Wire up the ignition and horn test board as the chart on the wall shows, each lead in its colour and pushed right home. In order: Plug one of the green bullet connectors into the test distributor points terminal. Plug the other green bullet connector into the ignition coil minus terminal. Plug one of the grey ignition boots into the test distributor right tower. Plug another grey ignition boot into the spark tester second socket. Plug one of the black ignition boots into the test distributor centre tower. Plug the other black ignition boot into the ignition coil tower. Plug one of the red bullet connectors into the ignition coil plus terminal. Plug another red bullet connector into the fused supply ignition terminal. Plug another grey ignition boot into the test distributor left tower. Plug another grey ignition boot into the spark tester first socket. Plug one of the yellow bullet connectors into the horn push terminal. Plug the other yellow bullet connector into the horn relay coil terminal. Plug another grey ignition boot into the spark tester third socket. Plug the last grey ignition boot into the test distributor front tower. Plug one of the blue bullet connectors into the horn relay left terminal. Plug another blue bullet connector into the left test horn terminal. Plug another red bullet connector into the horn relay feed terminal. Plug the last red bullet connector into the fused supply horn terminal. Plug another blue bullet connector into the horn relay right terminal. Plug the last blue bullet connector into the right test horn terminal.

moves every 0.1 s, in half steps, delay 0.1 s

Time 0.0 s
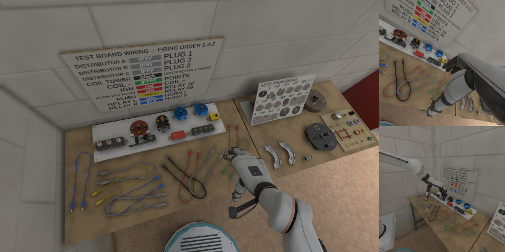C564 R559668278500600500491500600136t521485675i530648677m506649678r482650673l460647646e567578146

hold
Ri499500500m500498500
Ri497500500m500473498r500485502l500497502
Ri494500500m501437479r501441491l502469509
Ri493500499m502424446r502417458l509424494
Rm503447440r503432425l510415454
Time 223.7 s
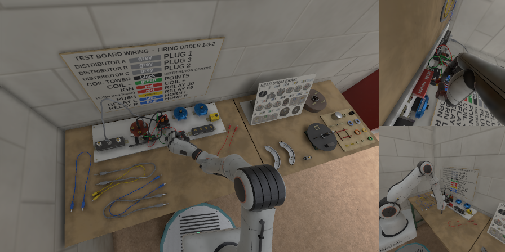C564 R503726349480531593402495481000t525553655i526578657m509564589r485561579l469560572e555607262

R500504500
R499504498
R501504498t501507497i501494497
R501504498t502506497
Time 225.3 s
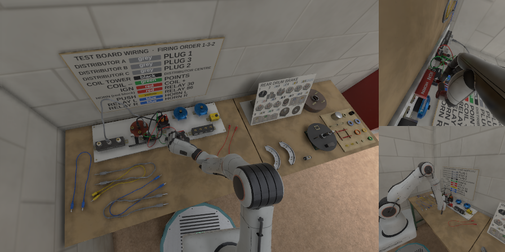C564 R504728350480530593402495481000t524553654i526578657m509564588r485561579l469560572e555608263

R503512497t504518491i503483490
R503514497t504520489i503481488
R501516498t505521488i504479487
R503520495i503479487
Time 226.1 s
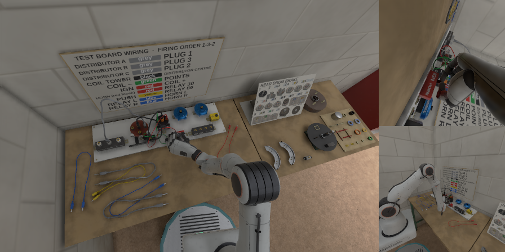C564 R504731350480530593402495481000t522554654i526578657m509564588r485561579l469560572e555611265

hold
R502498499
hold
hold
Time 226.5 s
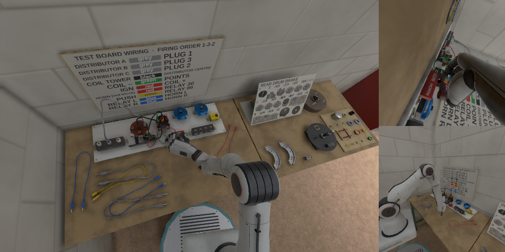C564 R504731350480531593402495481000t521554654i527578657m509564588r485561579l469560572e555611265

hold
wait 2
R503500497t503510495i502489494
R503498495t499500500i500499500l500500501
Rt500499500i500501500l500500501
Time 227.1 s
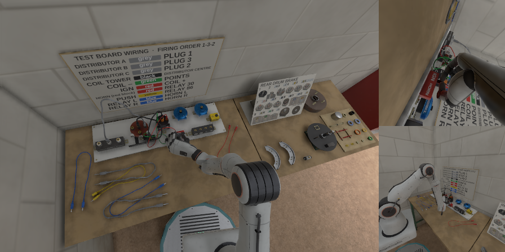C564 R504731350480531593402495481000t522554654i527578658m509564588r485561579l469560572e555611265

Rt500498500i499502500l501500500
R502498499t501497500i500502500l501500500
Rt500497500i500502500
Rt501494500i499508499m500498506r500498505l501497503
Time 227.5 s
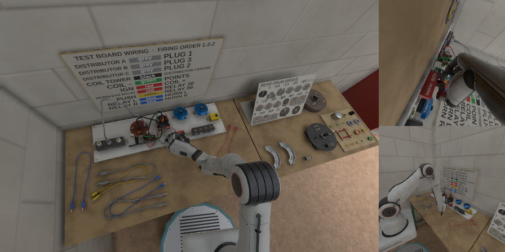C564 R504731349480531593402495481000t522551654i527581658m509564588r485561579l468560572e555611265

Rt501496500m500497510l501498504
Rt502497500i499505499m499499512r500497509l501498508
Ri499500500m499500509r500499506l501500505
Rm500501506r500500505l501500503
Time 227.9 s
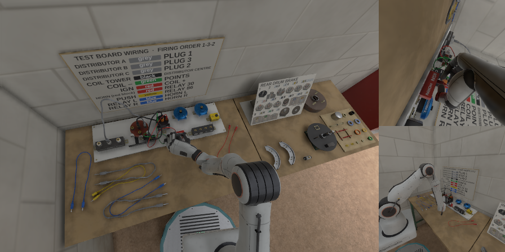C564 R504731349480531593402495481007t524546654i525588657m509562600r485558587l469557579e555611265

Rr500500503l500500502
R501498498498500501500m500500502r500500503l500500502
R502494493492500500500r500500503l500500502
R504490486485500498500m500500501r500499502l501500502
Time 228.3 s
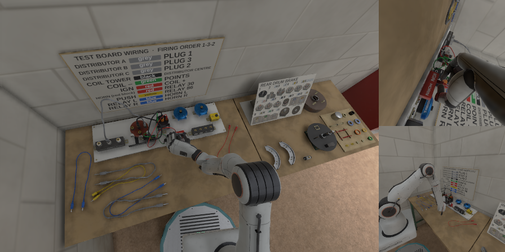C564 R504731349480532593402495481007t524546654i525588657m509562604r485558592l469557582e555610265

R504484478476500495500r500499502
R506482469467498493500l501499501
R508474456459498493500l501499501
R512466449456500492500
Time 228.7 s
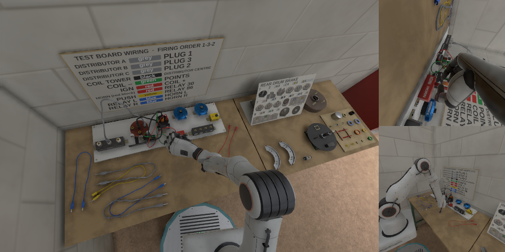C564 R505729343481551584402495481007t524546654i525588657m509562605r486557594l470556584e556602257

R511464451471500492500
R506466455488498495500
R491470453504484491500
R475470449515466481500
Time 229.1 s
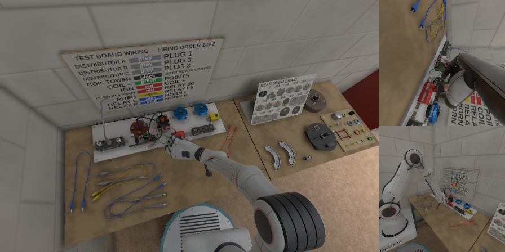C564 R507723332483565574402497480007t524546654i525587657m509562605r486557594l470556584e558591244

R463480459520456476500
R458492470521452473500
R457500481522452475500
R460504484523452477500
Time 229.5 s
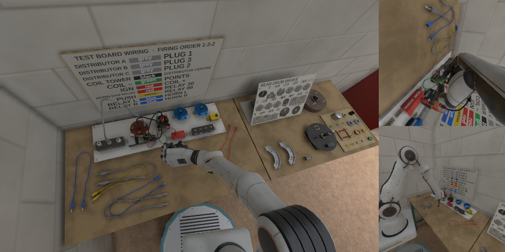C564 R498719325470557576415520452007t524546654i525587657m509562605r486557594l470556584e557587237

R460504484523450477500
R462504484524452476500
R464504483524454476500
R464504483523452479500
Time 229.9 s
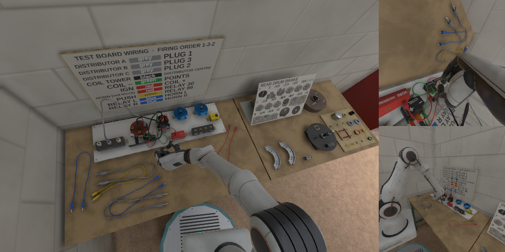C564 R489720321452550572442545431007t524546654i525587657m509562605r486557594l470556584e553588238

R465504485523452479500
R463504486525452478500
R462502484525452478500
R464502483524454481500
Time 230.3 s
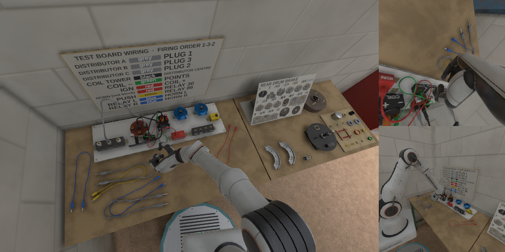C564 R479721317435546561478565427007t524546654i525587657m509562605r486557594l470556584e550589238

R465502485524454481500
R465504485526452480500
R463504488526452480500
R463504488526452482500
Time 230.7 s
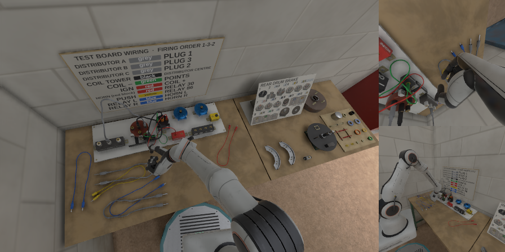C564 R471722313423546543514579440007t524546654i525587657m509562605r486557594l470556584e545590238

R463504488526452482500
R464504490526454482500
R464504490524454483500
R461502488526452482500
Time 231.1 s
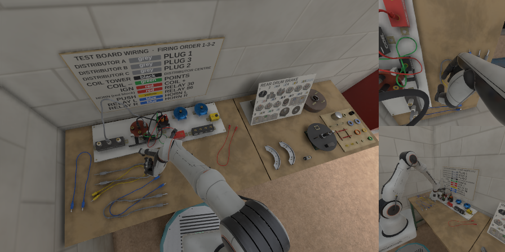C564 R462724310417550523542585467007t524546654i525587657m509562605r486557594l470556584e540591238

R462504490527452484500
R461504488527454484500
R459504489527454484500
R457504489527452484500
